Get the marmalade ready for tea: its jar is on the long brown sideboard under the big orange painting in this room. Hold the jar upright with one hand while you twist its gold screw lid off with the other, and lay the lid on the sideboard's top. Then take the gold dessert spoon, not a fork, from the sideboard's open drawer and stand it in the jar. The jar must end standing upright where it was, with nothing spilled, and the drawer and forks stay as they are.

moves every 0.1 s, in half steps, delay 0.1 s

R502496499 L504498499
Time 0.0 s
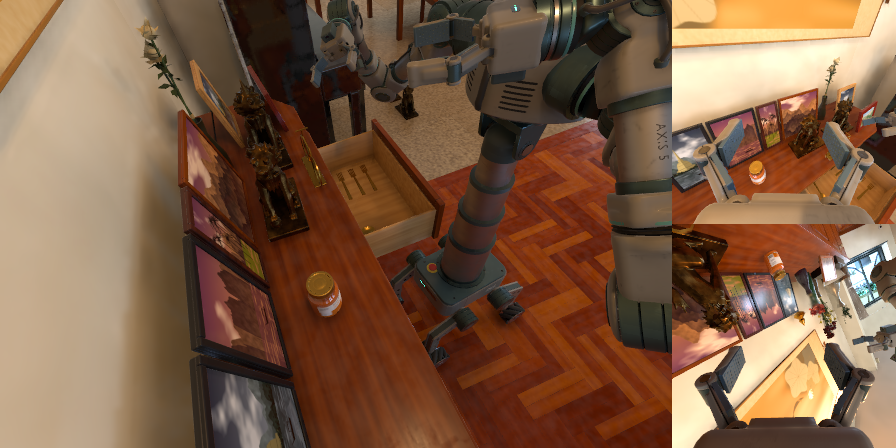C552 R486596436484529406587458473096e526649513 L516547347403514521522503598096e580598282

B500502499
R504498500 B499509496
B498519492
B498528489
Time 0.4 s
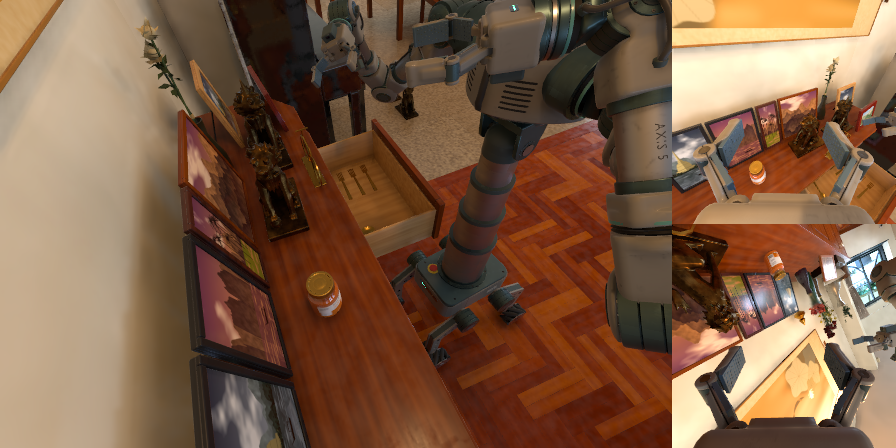C552 R488597436483528406586457472096e530649511 L516547346404515522523504597096e581598279

B497536485
L511498483 B496544481
R506494489 B496551478
B496557476
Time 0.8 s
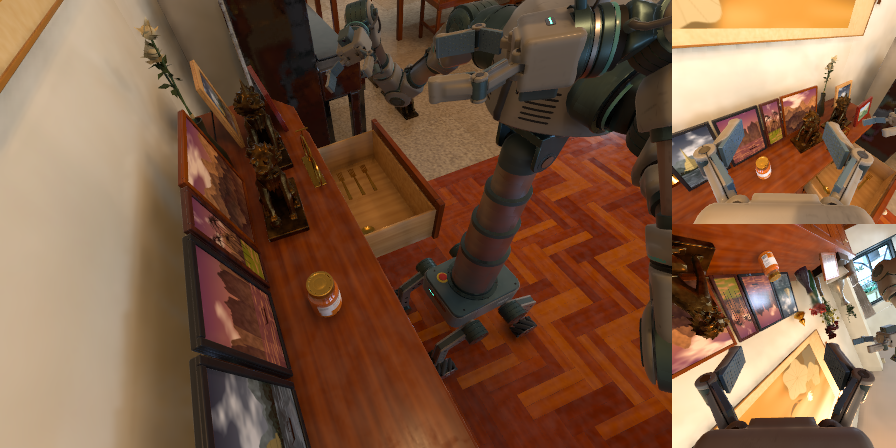C552 R501596422477529407584458466096e543648498 L523547331405514528529504596096e584599263

B495562474
B495564472
B495567471
B495569471
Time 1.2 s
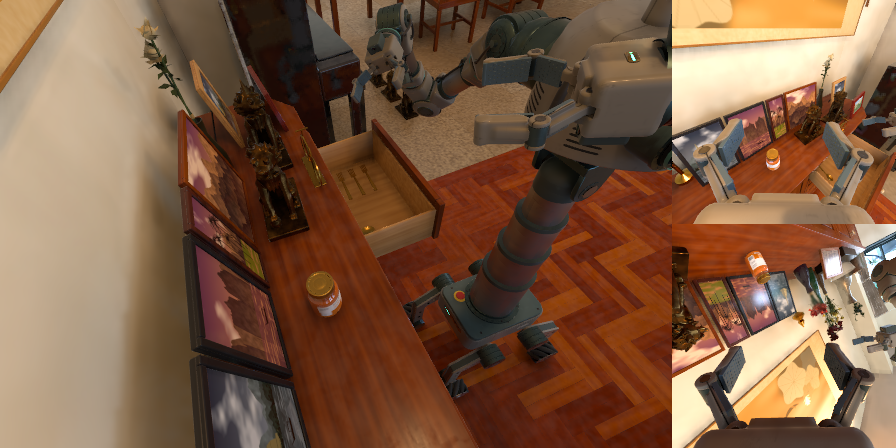C552 R516596404469529409581458459096e564648477 L530547312408514536537503593096e584598240

B495570470
L503498497 B495567471
B495566472
B496563474
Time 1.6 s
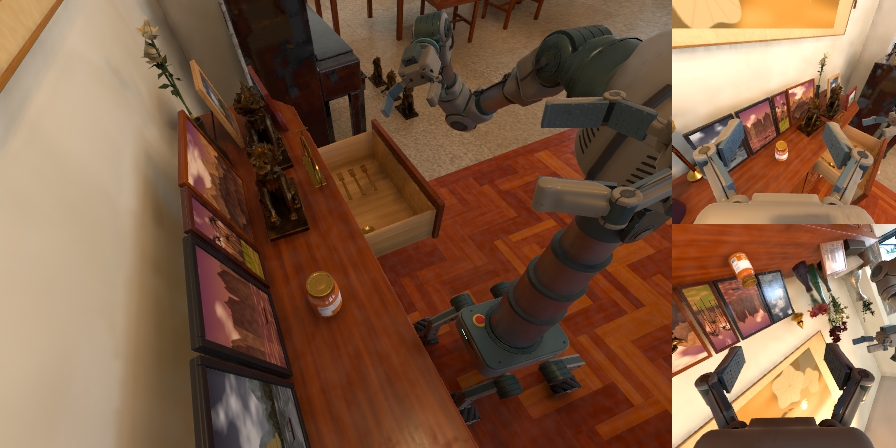C552 R529596385461529412577458452096e585649453 L536547291411514544545503589096e582598216

B496558476
B496551478
B496545480
B497537484
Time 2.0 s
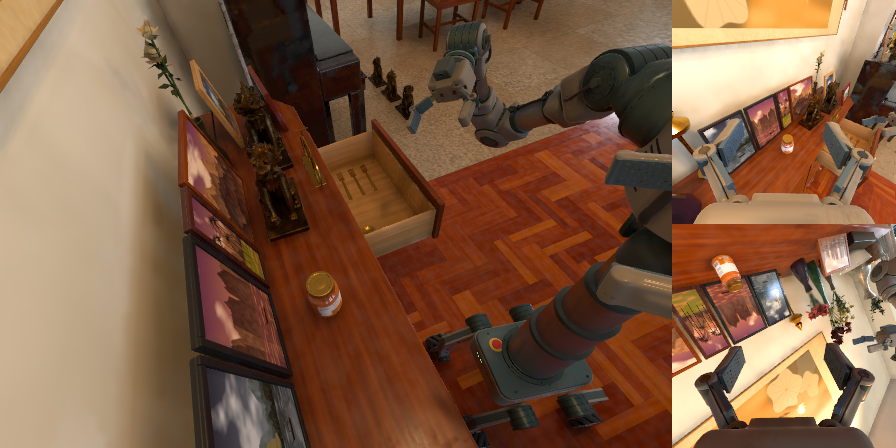C552 R537596371456529415574458447096e599649434 L539547276414514549550503586096e580597198

B498529488
B498520492
B499511495
hold
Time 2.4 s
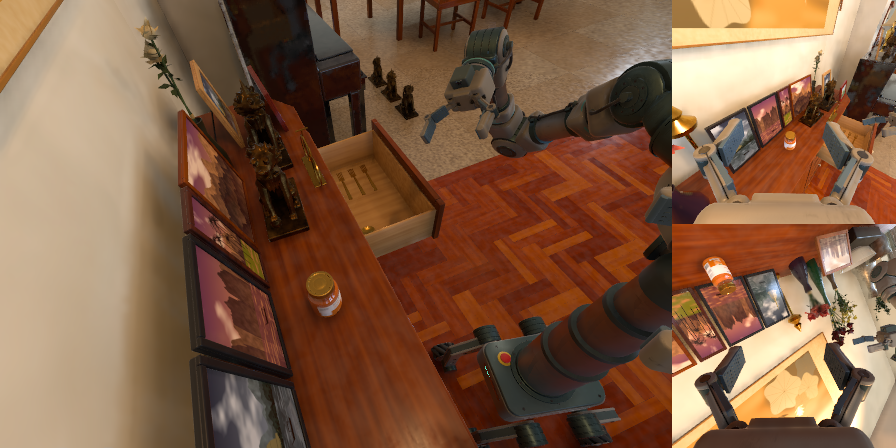C552 R541596364454529416573458445096e604649425 L539547270416514552553503585096e578597191

hold
hold
hold
hold
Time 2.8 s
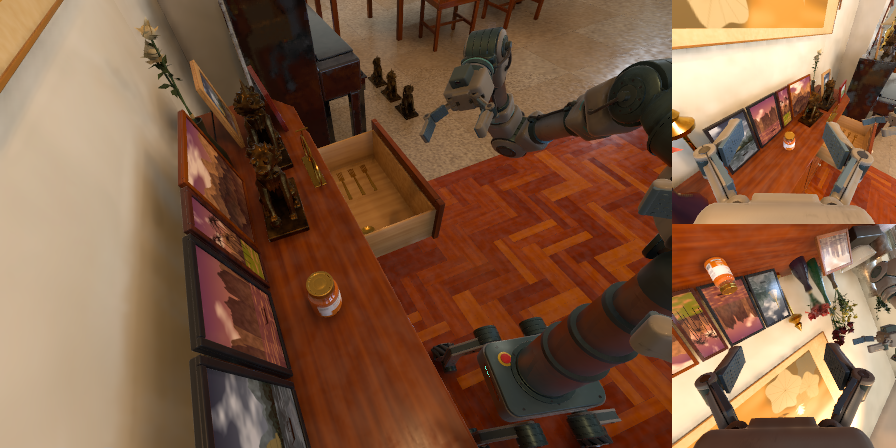C552 R540597366454529416573458446096e604649426 L539547273416514552553504585096e578597190

hold
R486500492502506493500 L494512502
R464504490505512485500 L482528513
R438508483506520476500 L464550524
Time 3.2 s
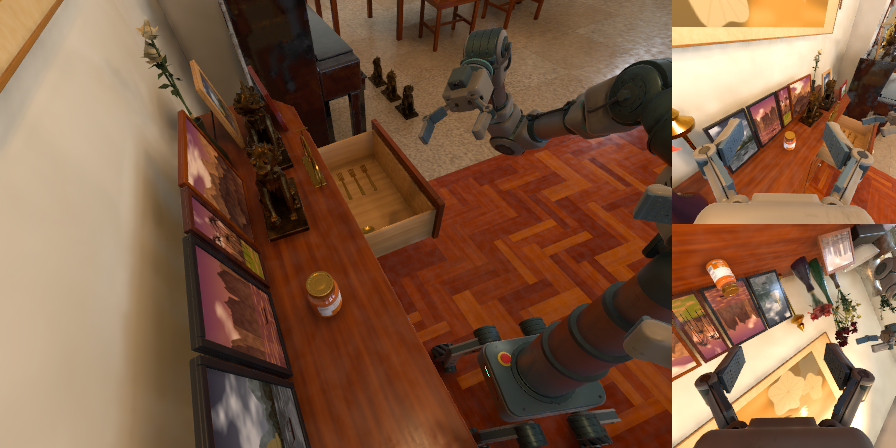C552 R535597364452535420566454441096e601646428 L536551274416514552553504585096e578600191

R417512480506526466500 L450568532
R403514477508534460500e423422529 L443580537e497576527
R399516476508540459500e409424507 L442586539e501580532
R399516476506542459500e401440482 L442586539e504576533
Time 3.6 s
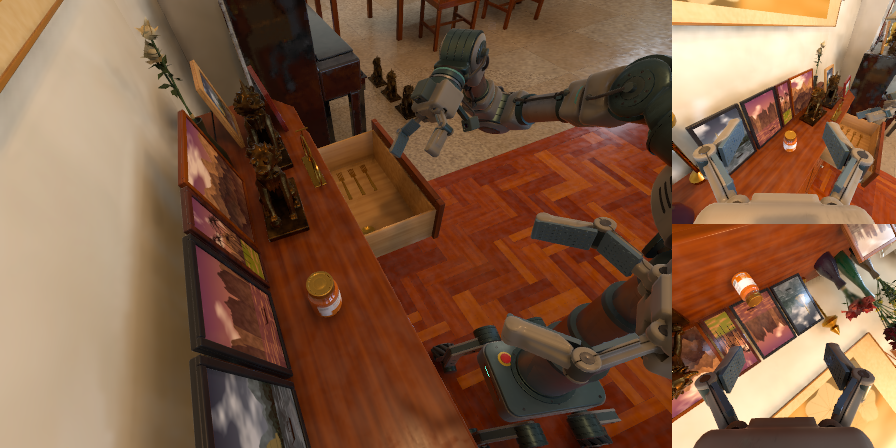C552 R514602359447554435533442425096e586630433 L523570282416515551552504585096e578614196

R398516475506542459500e394454457 L441586537e507572534
R398514473506544459500e392462436 L440586538e508572538
R399514472505546462500e400466423 L440586538
R403516471505548462500 L441588537503500501500
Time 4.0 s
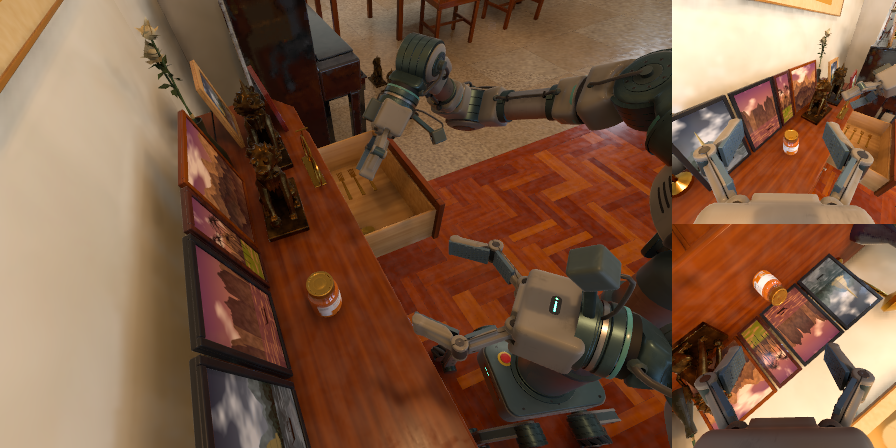C552 R494605354449571451495441419096e564621421 L510587290416515551552504585096e579629204

R410518466505552462500 L442588539
R423520461504556460500 L442586539
R436524456502558461496 L444588538e504544545
R453530449502560461500e446452414 L448592539e508548550
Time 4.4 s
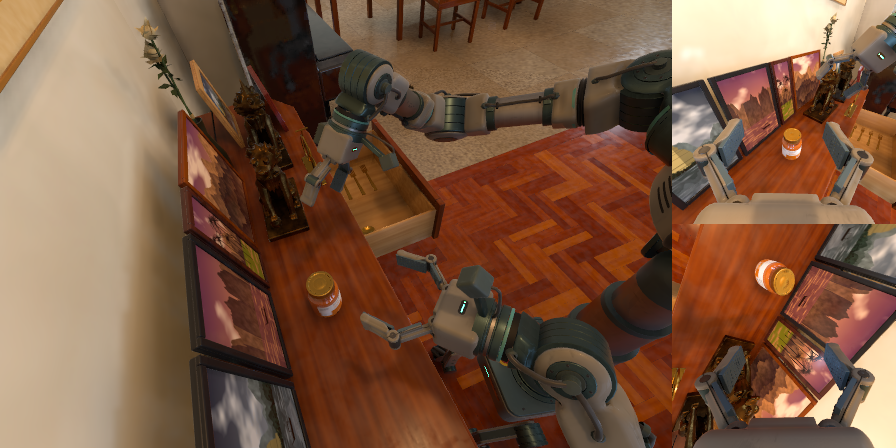C552 R474612345460588474442454432094e547613401 L495609300416514552553504585096e581639213

R469532446505560462494e456442423 L457594538502498499500
R485532444505562464500e463440426 L466598539502496499500
R499536441504564464497e469444424 L474600538503494501500
R503538441504564466500e476456415 L484602536503492501500
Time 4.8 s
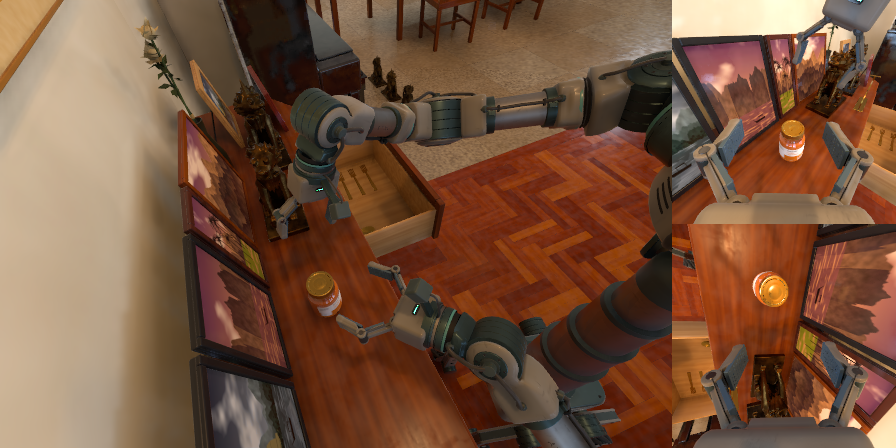C552 R470620333480598492408478467087e539601386 L488631309414514549550502587096e585650225

R506538442505560468500e480458409 L494602534504492499500
R507544457506550472500 L501590530504492499500
R506548472505540479500 L505574524502492499500
R506546487504526488500 L507554519502494499500
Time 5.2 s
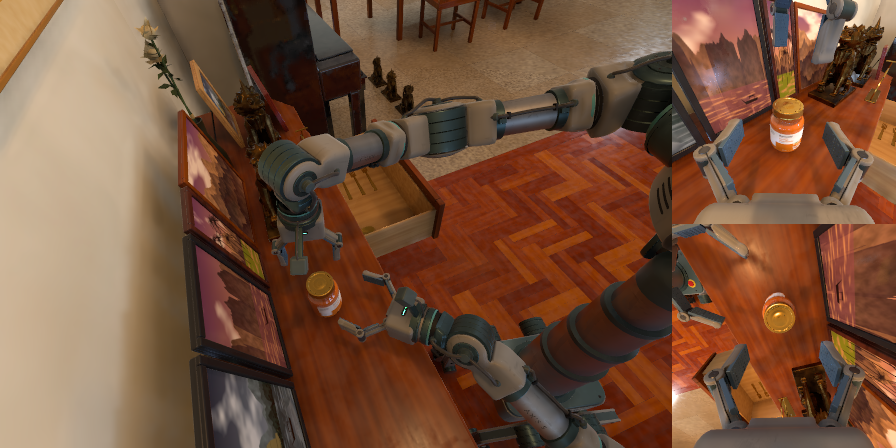C552 R471631324498600500400498501087e537596369 L487651315412514545545500589096e593660237

R505534496502514495500 L507536512502496499500
R504516500 L504518505
L503502501500498500500
R504496500500500500500
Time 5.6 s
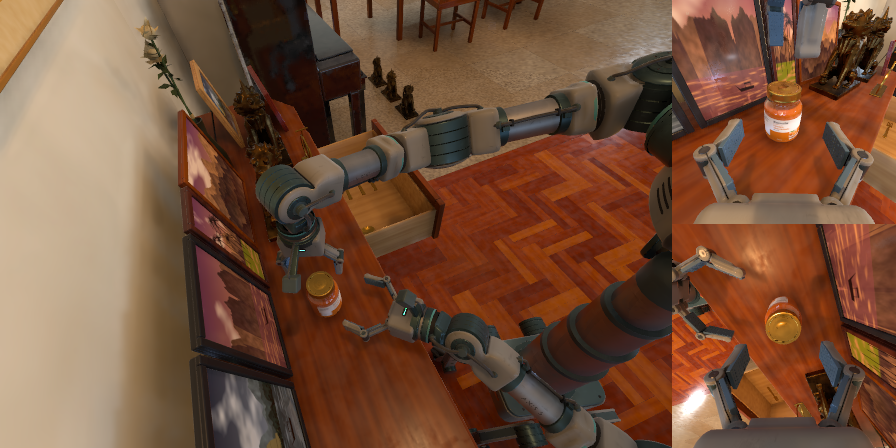C552 R471635324500600501400500505087e537597367 L488654316411514543544500590096e596662241

hold
hold
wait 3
R506494500 L504494500
hold
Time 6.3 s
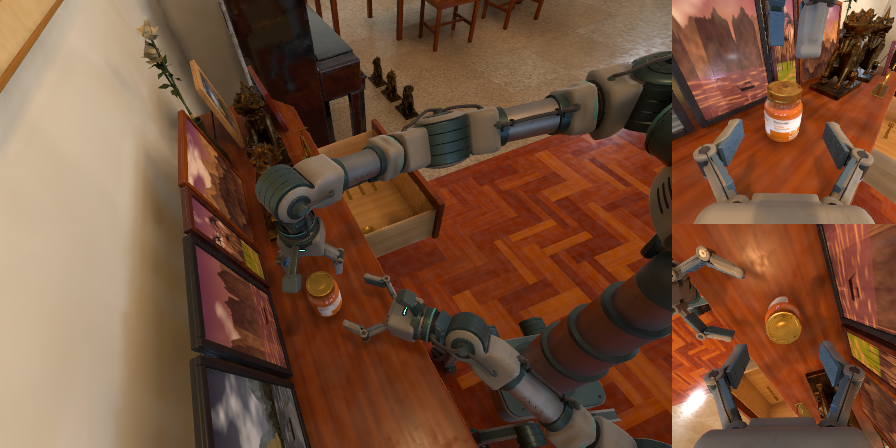C552 R471635324500600501400500505087e537597367 L488654316411514543544500590096e596662241

hold
R504496500 L502496499
hold
R504502500500500500496 L496498501
R504518499498500501500 L484506508
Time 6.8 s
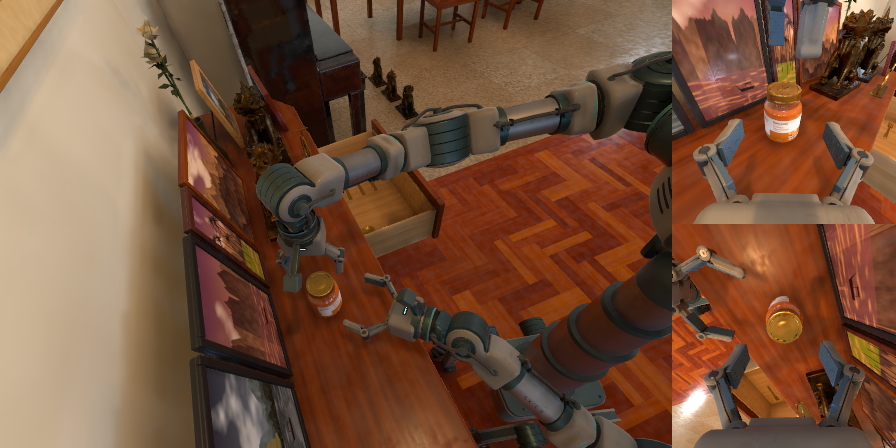C552 R471634324500600501400500505087e537598368 L488654316411514543544500590096e596662241

R504536499498500501496 L468514517
R504548499 L454520524
R506550498 L444522528
R506542498 L444524528
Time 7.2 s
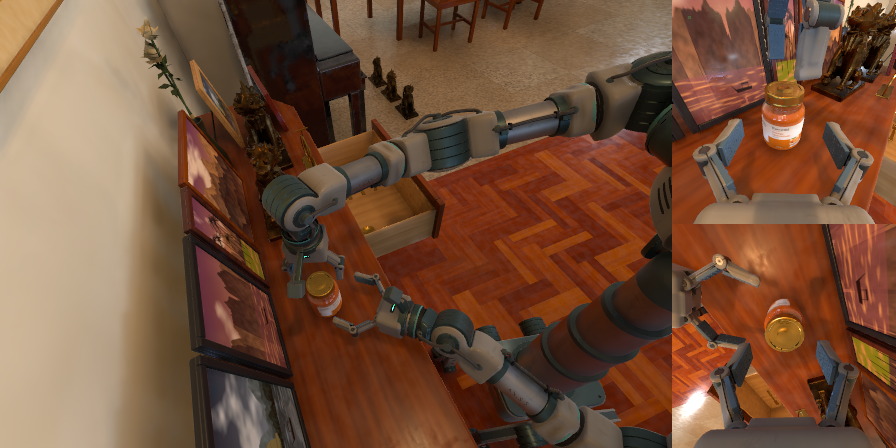C552 R471643324500600500400500505080e538603368 L479658320411514543544500590096e590659249

R504532500 L450520526
R504514500 L458514520
L473510513
L489504506
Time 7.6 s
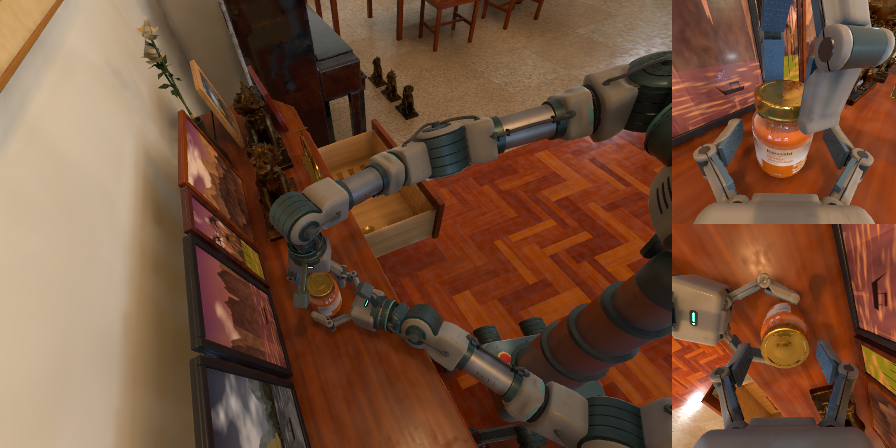C552 R471649324500600500400500505080e538605369 L469663326411514544544500590096e584655257

hold
hold
R504496499500500500460 L503496497500500500460
R504498499500500500460 L501496497500500500460
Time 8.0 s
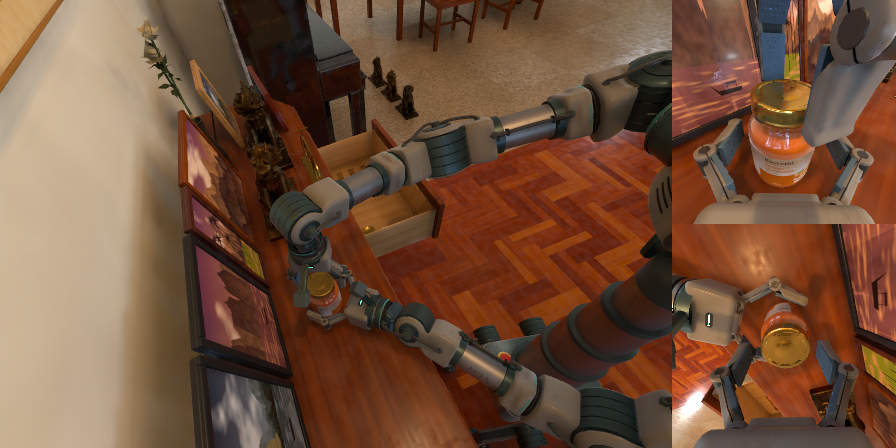C552 R472649324500600499400500505080e538605369 L468663326411514544544500590096e583655257

R503496497500500500460 L502496499500500500460
R506496498500500500460 L504496499501500502460
R506496498500500500490 L504496499501500502460
R506498498500500500490 L504496499500502500490
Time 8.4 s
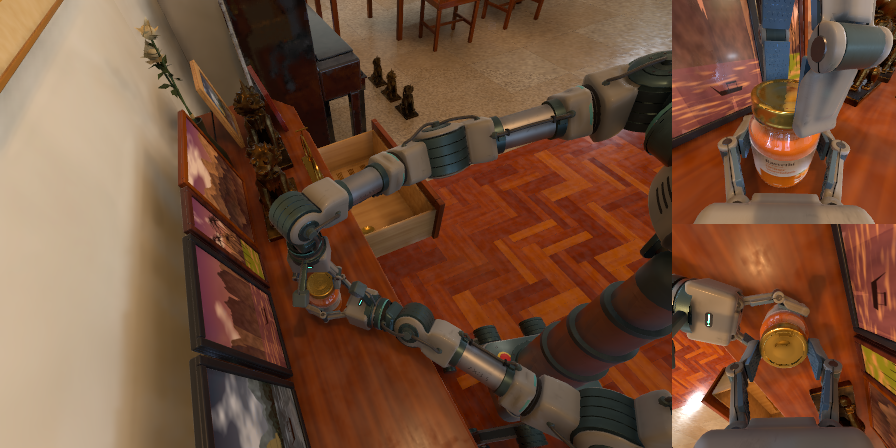C552 R471649324500600500400500505059e538605369 L468663326411514543544500590070e584655258

R506498498500500500490 L504496499500502500490
L504496499500500500490
hold
hold
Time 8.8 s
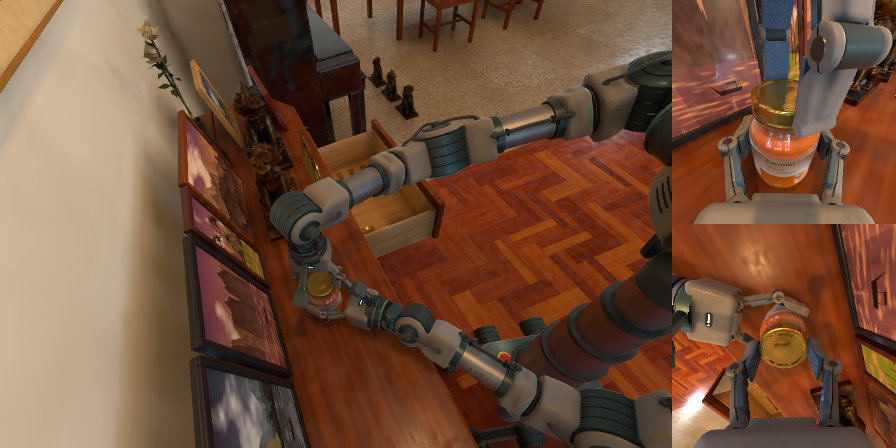C552 R471649324500600500400500505059e538605369 L468663326411514544544500590069e583655257

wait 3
R504498499499480498500
R504496499501458497500
R506496498502428499500
R506496498500402500500
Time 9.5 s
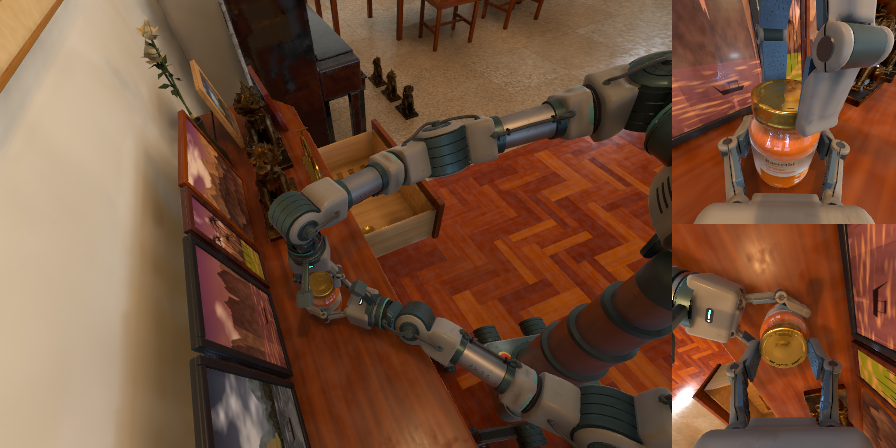C552 R471649324500600500401500486059e538604368 L468663326410514542542500591069e584656259

R506496498499390498500
R506496498499390498500
R506496498499394498500
R506496500499394498500
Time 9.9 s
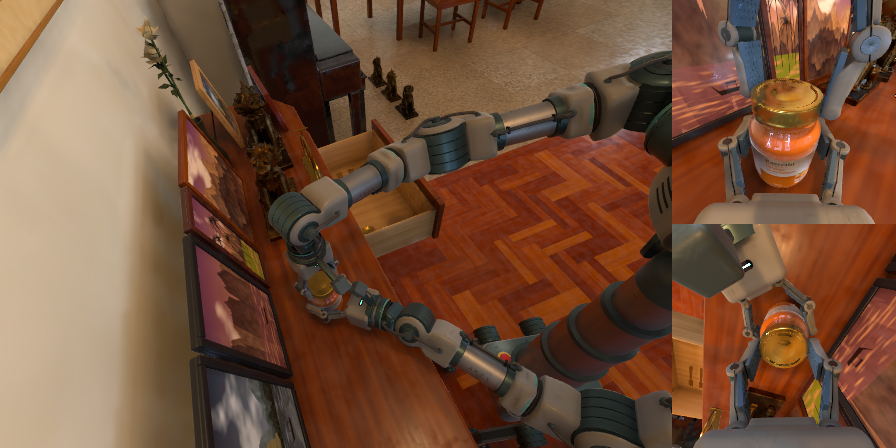C552 R471649324500600500441500419059e538602369 L468663326411514544544500590069e583655257

R506496500499394498500
R506496500499394496500
R506496500499394496500
R507494502499392498500
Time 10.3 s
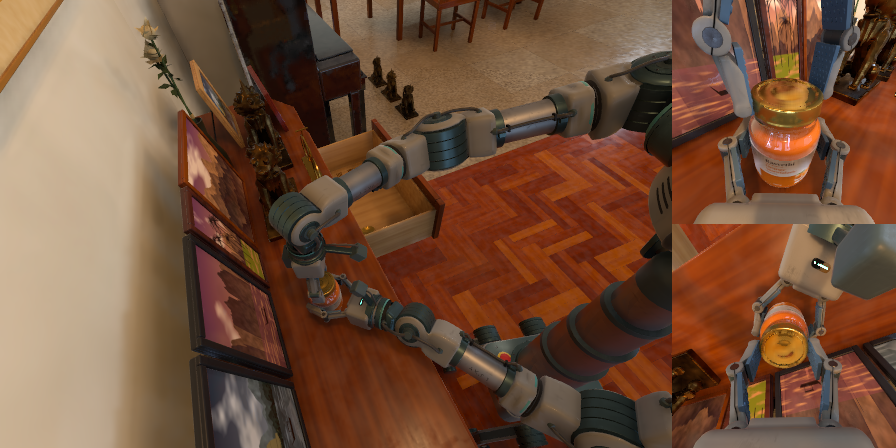C552 R471649324500600500516500401059e537600370 L468663326411514544544500590069e583655257

R507494502499392498500
R505494502501392497500e499496487
R505494502501394497500
R505494502501394497500
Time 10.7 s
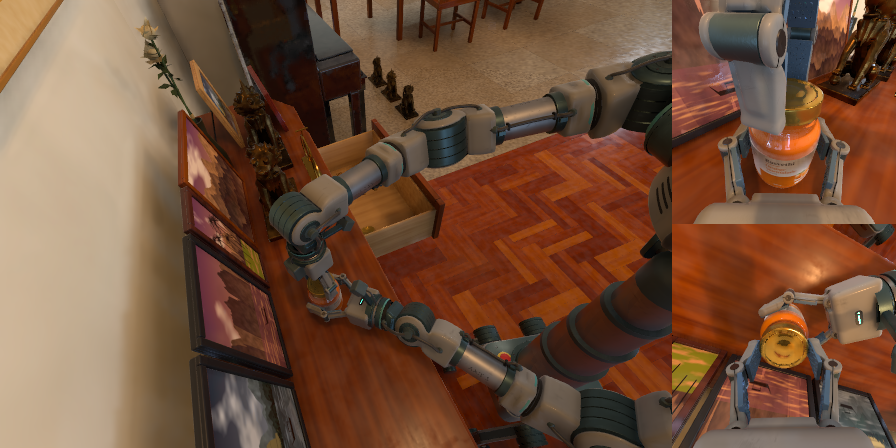C552 R471649324500600500582500443059e537600371 L468663327411514544544500590069e583655257

R506494504501394497500
R504494505501394497500
R504494505501394497500 L500496496
R504494505502394499500
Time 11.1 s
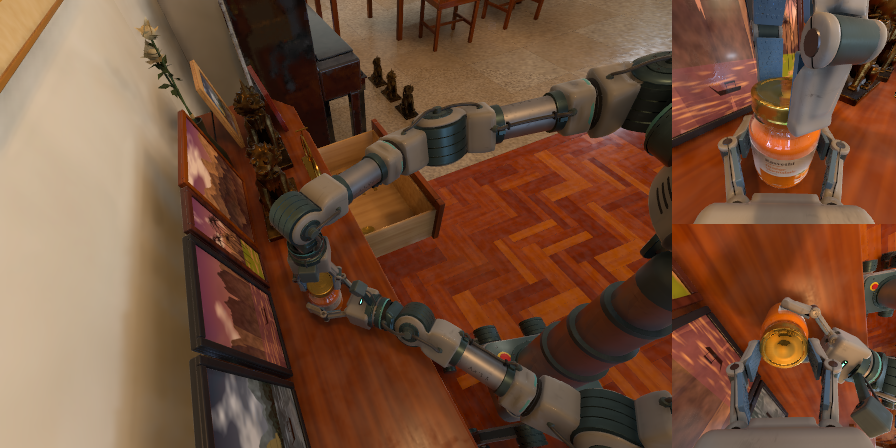C552 R472649323500600499598500519059e537598371 L468663327411514544544500590069e583655258

R503494503502392499500
R501494504502394499500
R501494504502394499500
R501494504503392501500
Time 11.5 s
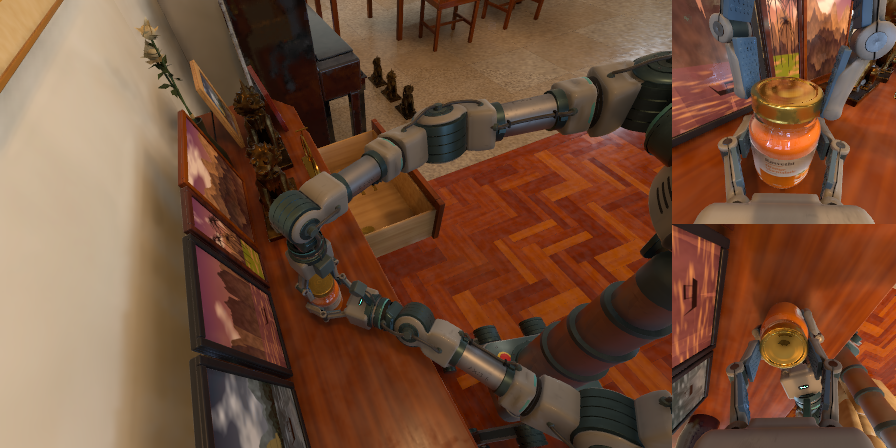C552 R472649324501600498546501589059e537597372 L468663326411514544544499590069e583655257

R501494502503394501500
R501494502503396501500
R501492502503410501500
R502492499503432501500
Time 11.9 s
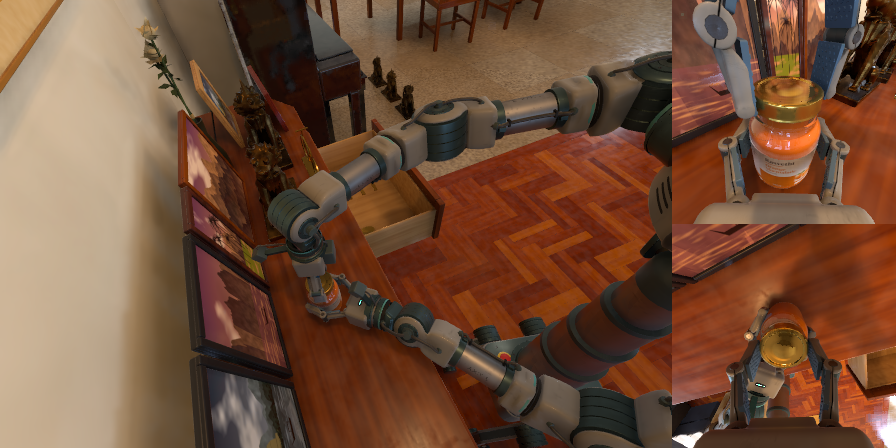C552 R472648324501600499480501598059e537595371 L468663326411514544544499590069e583655257

R502490499501462502500
hold
hold
hold
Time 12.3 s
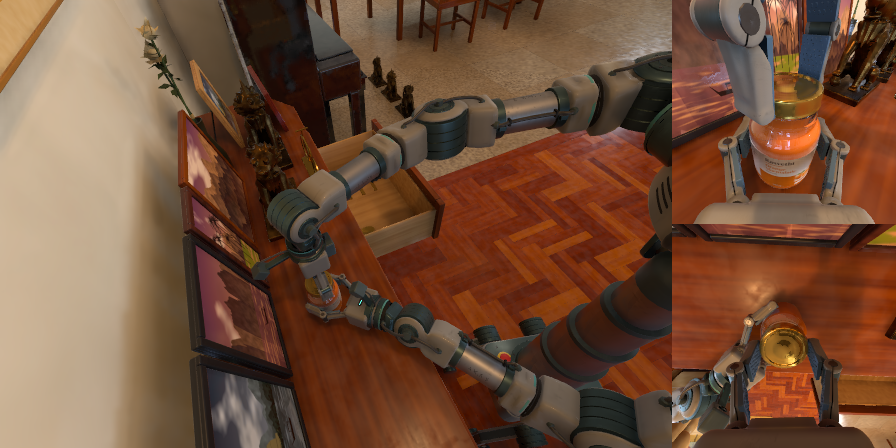C552 R472648324501600500457500590059e537595372 L468663326411514544544500590069e583655258

R503474501
R503458507500506500500
R502460533500528500500e499492515
R500476562500550500500
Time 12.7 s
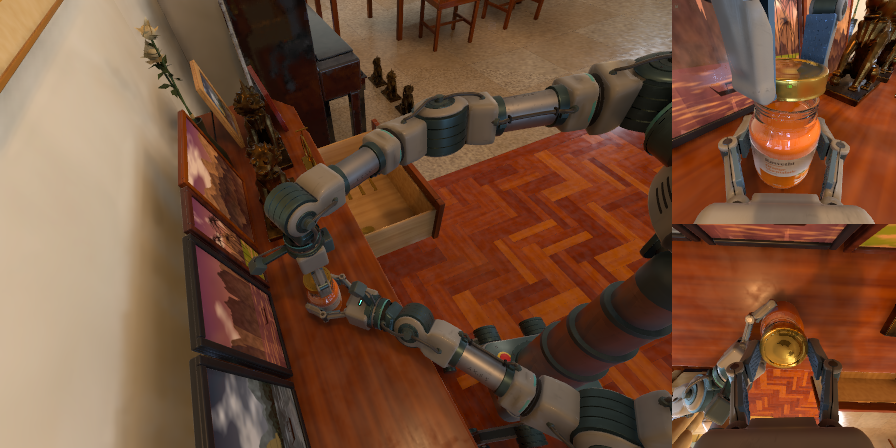C552 R471642327500600500465500594059e537593374 L468663326411513544544500590069e584655258

R498492584500564500500
R496508591502572499500
R498526584502572499500
R498544569501566502500
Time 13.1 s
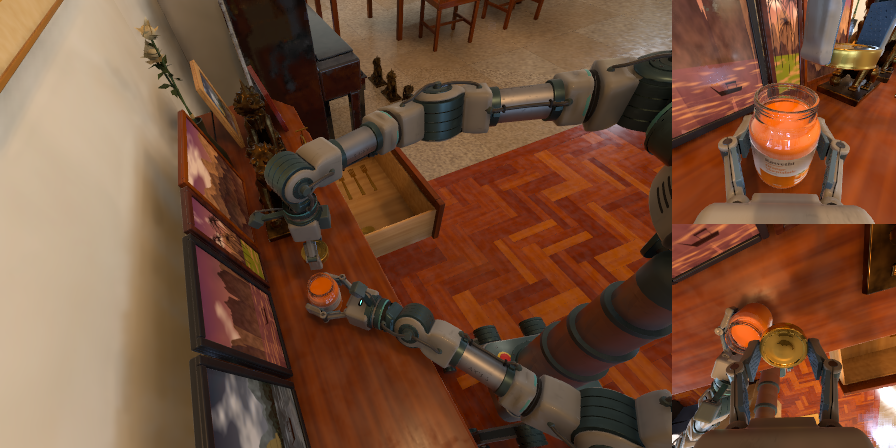C552 R470643344501600500509500600059e539595387 L468663326411514544544500590069e583655258

R500568545501552502500
R502586523501538502500
R503588507501526502500
R503578501501518502500
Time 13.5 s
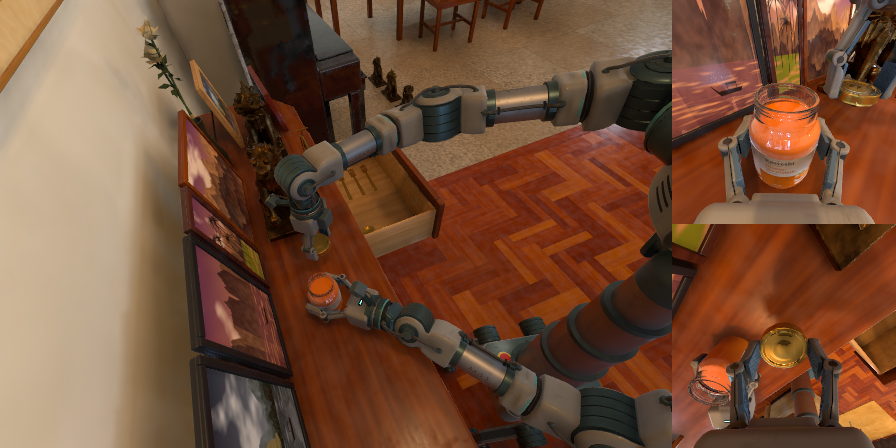C552 R469659353500600500544500590059e541603390 L468663326411514544544500590069e584655257

R504558499501510502500
R506538498501506502500
R504518499
R504502499500500500500
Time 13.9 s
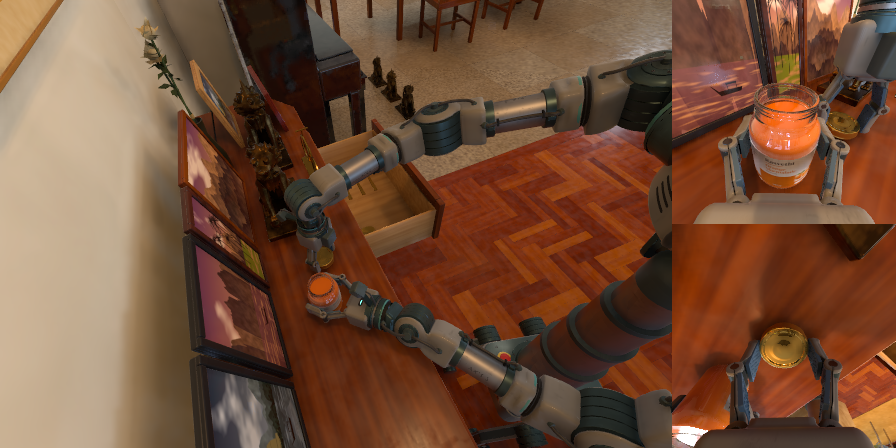C552 R469672353500600500551500586059e541608388 L468663326411514544544500590069e584655258

R504496499
hold
R504496499500500500518
hold
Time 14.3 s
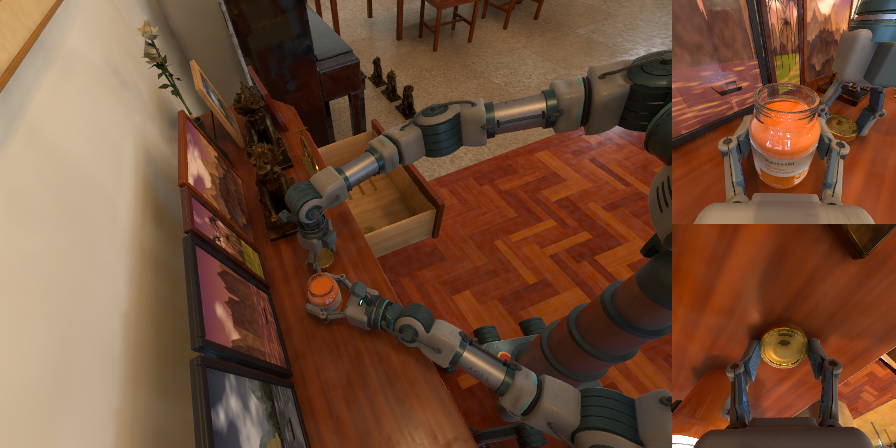C552 R469672353500600500551500586061e541608388 L468663326411514544544500590069e584655258

hold
hold
R504492499
R504476499500506500500
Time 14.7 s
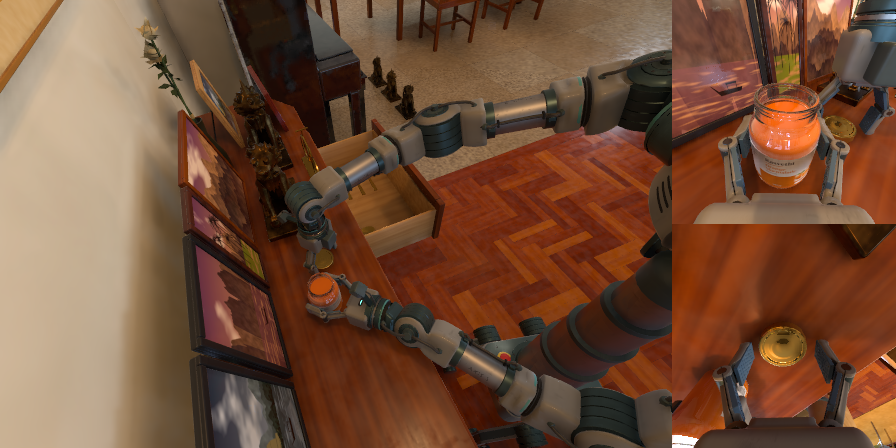C552 R469671353500600500551500586077e541608388 L468663326411514544544500590069e584655258

R504458500499516503500
R508440505500532504500
R514432514498548505497
R519456527496562506500
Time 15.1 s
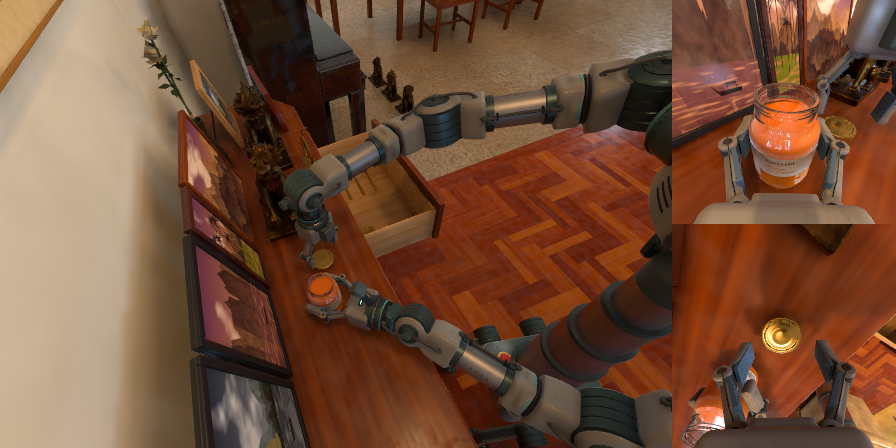C552 R470659355496600499573503568075e542604394 L468663326411514544544500590069e584655258

R525486538494572507496
R529502542492574507500
R530506544490574508500
R529504542489574506500e534524551
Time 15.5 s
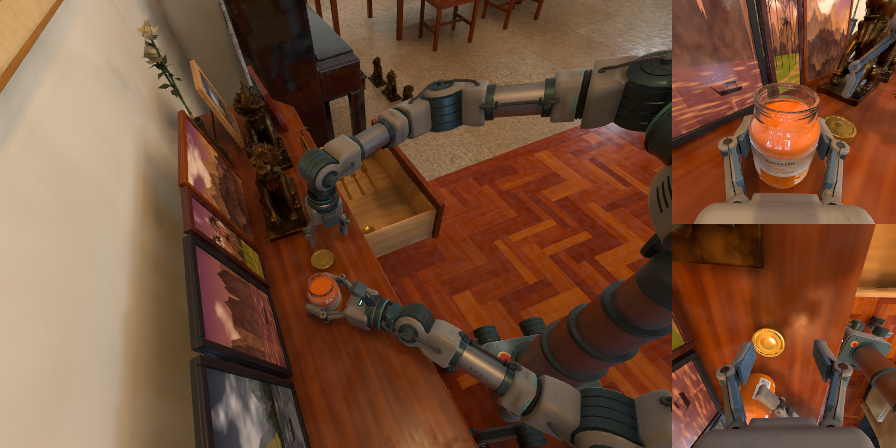C552 R476660365490599497598511518073e549606409 L468663326411514544544500590069e583655257

R529504542489574504496
R529506542487574505500
R529506542485574506500
R529504542484574504500
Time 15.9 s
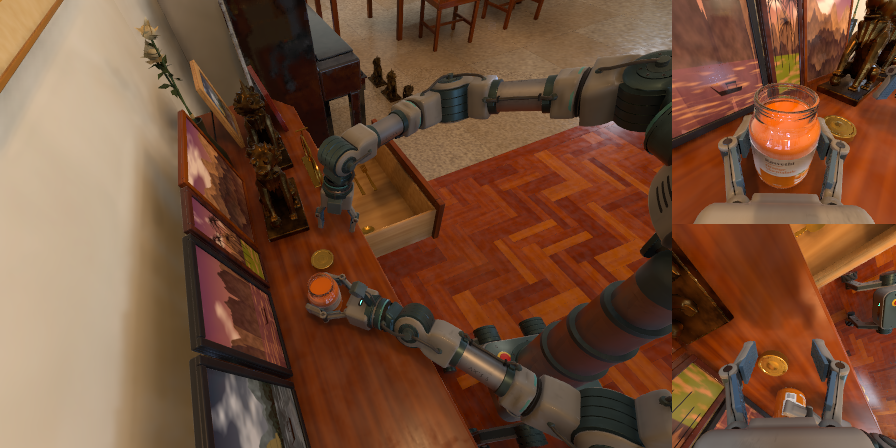C552 R481662373484599494594513469069e558610420 L468663326411514544544500590069e583655257

R529504542484572504497
R529506542482572505500
R529504542480572503500
R529504542479572502500
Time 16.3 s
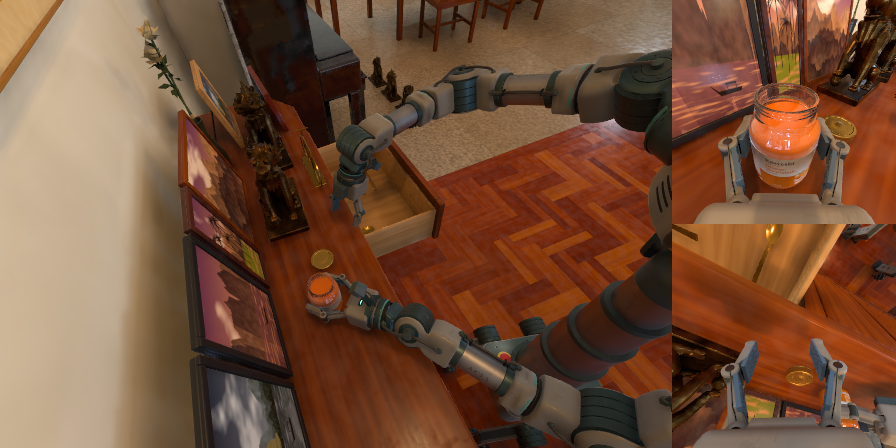C552 R487663384477597491558506419066e567611430 L468663326411514544544500590069e583655257

R526504541479572502496
R526504541477572500500
R529504542475572501500
R529504542475570501500
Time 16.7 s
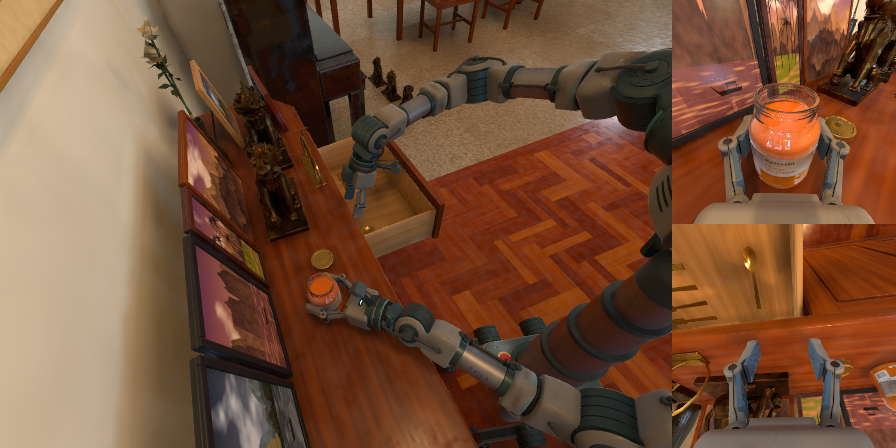C552 R493665394471595488508489401062e578610438 L468663326411514544544500590069e583655257

R529504542474570499497
R526508539471568498500
R525512538471568498497
R522516535471568496500
